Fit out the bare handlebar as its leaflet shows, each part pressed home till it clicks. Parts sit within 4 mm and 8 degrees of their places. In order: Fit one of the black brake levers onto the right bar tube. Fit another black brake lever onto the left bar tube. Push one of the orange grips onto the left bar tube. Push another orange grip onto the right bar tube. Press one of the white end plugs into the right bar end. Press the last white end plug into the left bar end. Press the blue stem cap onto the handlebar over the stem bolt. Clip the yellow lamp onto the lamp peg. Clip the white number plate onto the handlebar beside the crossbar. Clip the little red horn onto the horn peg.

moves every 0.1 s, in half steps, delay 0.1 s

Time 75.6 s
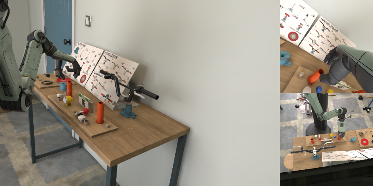C519 R403587544515599509585483550046t520524648i530590650m508589650r487548580e375592456

Rt500497500i501500500r500500501
Rm500503501r500500502
R501502498i500502500r500500501
R501516498
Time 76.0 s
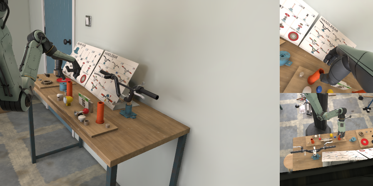C519 R403587544515599509585483550044t520525648i531588650m508588650r487548580e375592456

R503534499t500499501
R503546499
R501548498
R501546498
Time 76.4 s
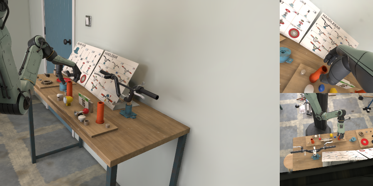C519 R404595544515599508585483550046t520523649i531589650m508588650r487548580e376594451

R500546500
R500538500
R498528499
R498516499
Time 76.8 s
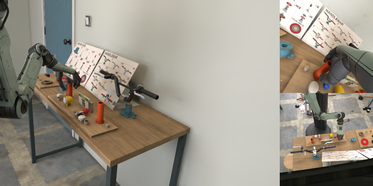C519 R404604544515599508585483550046t520523649i531589650m508588650r487548580e376595446

R500508500
hold
hold
Rt500502500i500499500m500499500
Rt500506500i500496500m500495500
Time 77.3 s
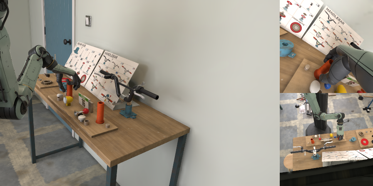C519 R404606544515599509585483550046t520523649i531589650m508588650r487548580e376596445

Rt500506500
Rt500506500i500495500m500495500
Rt500505500i500496500m500495500
Rt500505500i500496500m500495500
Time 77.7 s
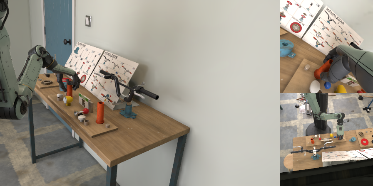C519 R404606544515599509585483550034t520530649i531584650m508583650r487548580e376596445

Rt500505500i500496500m500495500
Rt500505500i500496500m500495500
Rt500500499i500495500m500499500
Ri500495500
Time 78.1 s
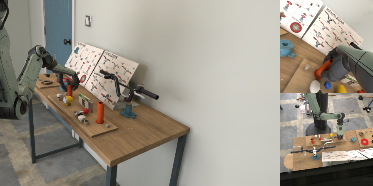C519 R403606544515599509585483550025t520534649i531579650m508578650r487548580e376596445

R500502500t500507499i500499500m500497499
Rt501520495i499495498m499491497r500500497
R500500500t502527492i499491497m499488495r500500496
R500488500m499488495
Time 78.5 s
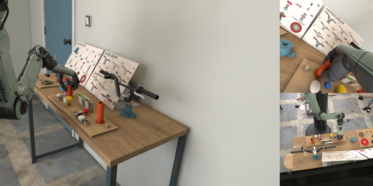C519 R403606544515599509585483550022t520536649i531577650m508577650r487548578e376596444

R500472500i498489497m500487495r500500496
R500464500t503526491i498488496
R500464500m500486494r500500497
R500472500t503527491r500501497
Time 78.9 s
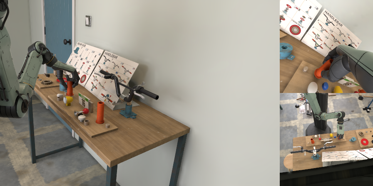C519 R403600544515599509585483550021t520536648i531577650m508577650r487548574e376595447

R501480498t503528490i498488496m499486494r500501497
R500486500t503529490r500501497
R500492500i498488496r500501497
Rt503530489i498487496m499485494
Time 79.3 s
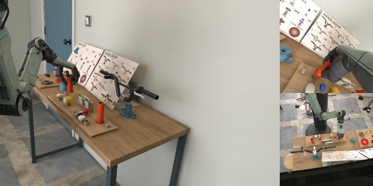C519 R403596544515599509585483550021t520536649i531577649m508576650r487550570e376594449

Rr500501498
Rt504531489r500502499
Rt504531488i498486495
R502498501t504532487m500484493
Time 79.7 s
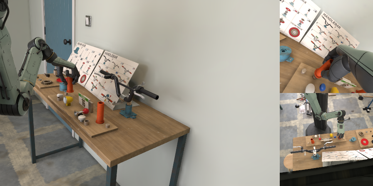C519 R403596544515599509585483550021t520537649i531577649m508576650r487552567e376594450

R510492514486494492500
R520484531465486485500
R526478540454482480500
R527478542452482480500
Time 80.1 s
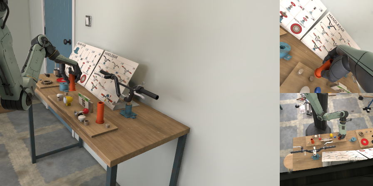C519 R406594546520598497581485557021t520537648i531577649m509576650r487552567e376592457

R528478539454482480500
R527478536454482480500
R527478536456484481500
R527480536456484481500
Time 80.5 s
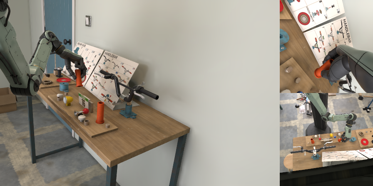C519 R413589554537587466571497571021t520537648i531577649m509576650r487552567e376582475

R528482534453482482500
R527482531453482482500
R528484528456484481500
R529486526455484483500
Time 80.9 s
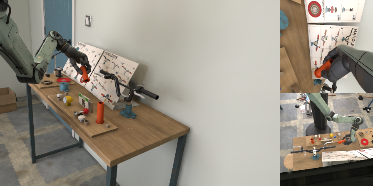C519 R421583561555560442561518577021t520537648i531577649m509576650r487552567e376572489

R528486523453484482500
R529486520453484482500
R531488514453484482500
R533490508455484483500
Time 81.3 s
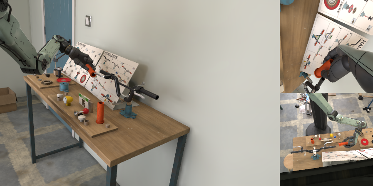C519 R427579565567531433557536574021t520537648i531577649m509576650r487552567e376562497

R532494495468490490500
R528496483482494495500
R520498482493496497500
R511500487
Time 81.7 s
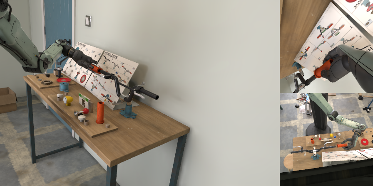C519 R435577564574507434555550567021t520537648i531577649m509576650r487552567e377561499

R505500493
hold
hold
hold
R504498495500502500500
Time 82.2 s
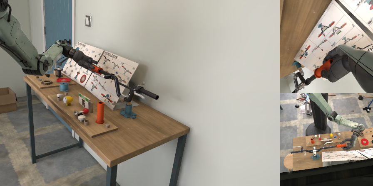C519 R436577563575507434555549567021t520537648i531577649m509576650r487552567e378563497

R507500494498502499500
R507500492
R507500492
R505500491
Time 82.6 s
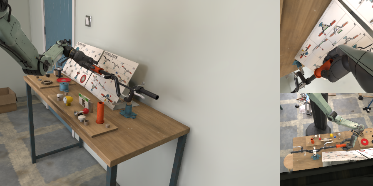C519 R437577562574506433556550566021t520537648i531577649m509576650r487552567e378564496

R505500491
R507500492
R507498492
R507498492
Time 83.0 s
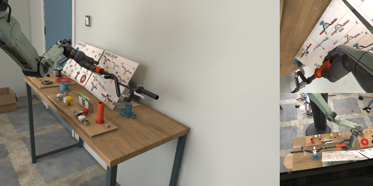C519 R438577560574506433556550567021t520537648i531577649m509576650r487552567e379565495

R507500492
R507500494t503531488i497485495
R505500493
hold
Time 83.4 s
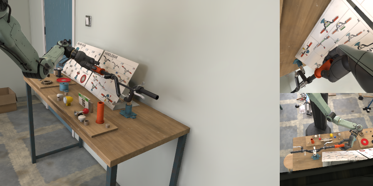C519 R440576559574506433556550566021t520537648i531577649m509576650r487552567e380567494

hold
hold
R515500482
R531500463
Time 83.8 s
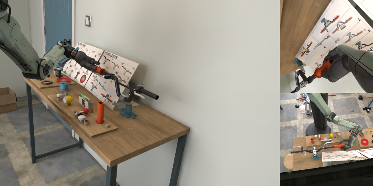C519 R440577558574506433556550566021t520537648i531577649m509576650r487552567e380567493

R539500455
R539500455
R538500457
R535500460
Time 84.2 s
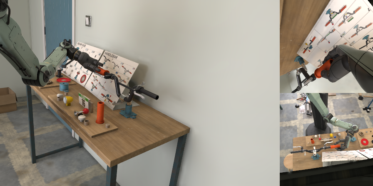C519 R448576549574507433555550567021t520537648i531577649m509576650r487552567e383574486

R527500469501502498500
R519500477
R515500484
R511500489
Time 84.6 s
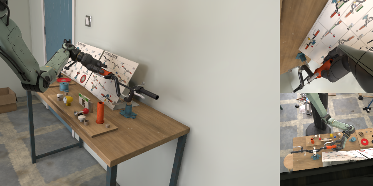C519 R454576542574506433556549567021t520537648i531577649m509576650r487552567e386578480

R512500485
R515500482
R519500477
R523500472t503532488i498486496
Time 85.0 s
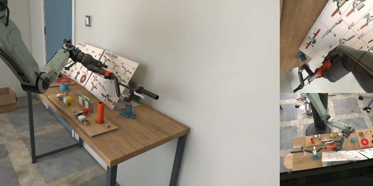C519 R454576541574506434556549567021t520537648i531577649m509576649r487552567e386579479

R523502474
R522502476
R515502484
R507502494
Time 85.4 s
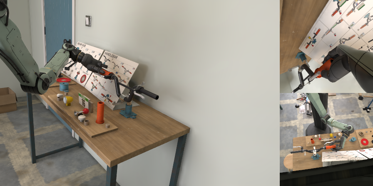C519 R455576541575506434556549567020t520537648i531577649m509577649r487552567e386579478

R502502501
R499502504
R496502505
hold
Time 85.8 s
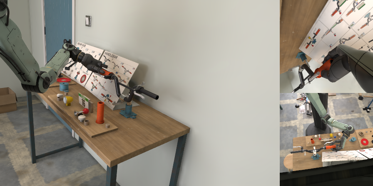C519 R455576541574506433557549566021t520537648i531577649m509576649r487552567e386578480

hold
Rt502525492i498490497m499488496
Rt501509498i499496499m500496499
R499502502t500499500i500501500m500500499
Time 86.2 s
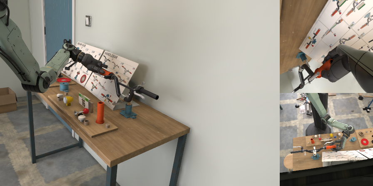C519 R454576541574506433557549566021t520537648i531577650m509576650r487552567e386578480

R500500500m500501500
R501500498i500501500
Rt500500499i500501500m500501500
Rt500498500i500503500m500503500
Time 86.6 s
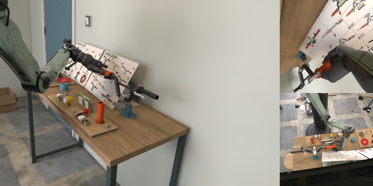C519 R454577541574506433556549566025t520534649i531579650m508578650r487552567e386578480

Rt500493500i500507500m500507500r500498503
Rt500490500i500509500m500511500r500497507
Ri500507500m500507500r500497508
R491500512r500499507
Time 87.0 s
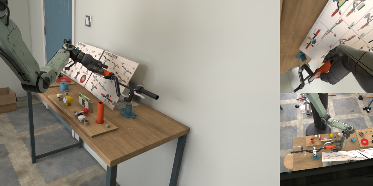C519 R454577541574506433556549566038t520528649i531585650m508585650r487550571e386578480

R464498544i499501500r500499505
R444494564504500501500
R444486556511496506500r500500502
R457476533519492512500
